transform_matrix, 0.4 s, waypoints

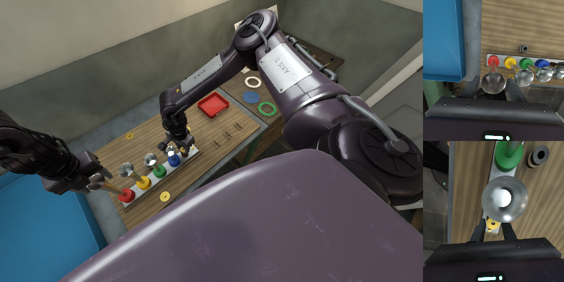R 461 -113 100, -1 3 -100, 90 43 1, 34. L 418 184 262, 0 0 -100, 13 -99 0, 62. Camera 113 -36 752, 41 -28 -87, -55 -83 0
right matrix: -0.430 0.903 -0.007 0.461 0.902 0.430 0.032 -0.113 0.032 0.008 -0.999 0.100; gripper: 0.034
left matrix: 0.991 0.133 -0.004 0.418 0.133 -0.991 0.003 0.184 -0.004 -0.003 -1.000 0.262; gripper: 0.062

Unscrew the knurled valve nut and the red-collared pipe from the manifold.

right matrix: 0.272 0.962 -0.003 0.461 0.962 -0.272 0.030 -0.112 0.028 -0.011 -1.000 0.099
left matrix: 0.903 -0.430 -0.005 0.418 -0.430 -0.903 0.003 0.184 -0.006 -0.001 -1.000 0.262
